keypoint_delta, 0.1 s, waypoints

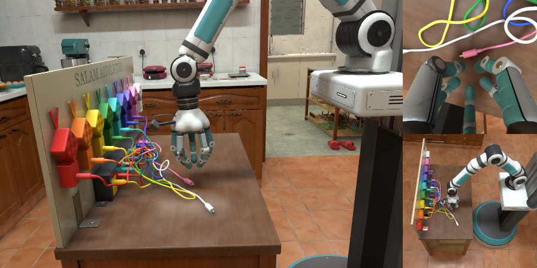R -32 318 811, 6 100 -7, 55 2 83, 33, tips 0 -24 147, 24 -7 147, 15 20 147, -14 20 147, -23 -8 147. Base. Camera 1184, -1 28 96, 100 4 0

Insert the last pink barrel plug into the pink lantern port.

R500501500502501504497501497t500499500i500500500m500500500r500500500l500500500 B501500500
